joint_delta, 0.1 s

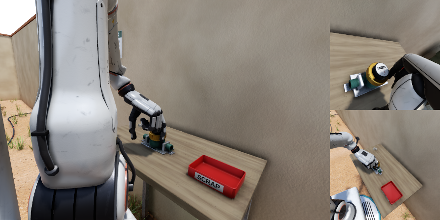R joints -61 -5 125 -63 88 92, 358 266 844, 0 0 -100, 75 -66 0, 61, tips 21 12 177, 17 128 177, 9 61 105, -14 57 94, -30 55 85. Torso joints 328. Camera 7 -232 1099, 65 73 -22, 76 -65 6

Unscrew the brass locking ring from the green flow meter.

R538528471499475478502t500500500i503503500m500500500r500500500l500500500
